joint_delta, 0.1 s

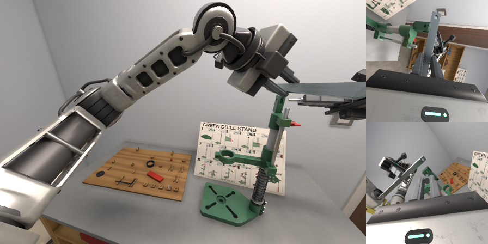R joints 97 34 -78 41 -10 89 -46, 568 -152 451, -8 100 -2, 87 7 -50, 15. L joints 107 24 -65 97 -96 61 108, 474 -70 492, 52 -73 -45, 12 -46 88, 19. Torso joints 416. Base. Head 22 20. Camera 126 35 511, 87 36 -34, 38 -92 0

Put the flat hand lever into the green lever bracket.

R500501500502500499500485 L465495495536452439507481 B500500500
